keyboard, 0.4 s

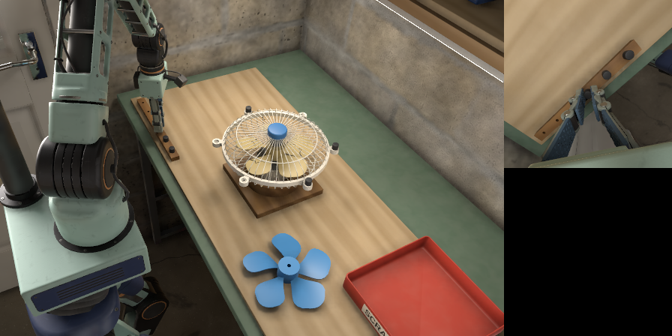R -227 859 1040, 0 100 0, -3 0 -100, 14. Base. Camera 913, 4 70 71, 100 -5 0

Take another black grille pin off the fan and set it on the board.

> f6 x14
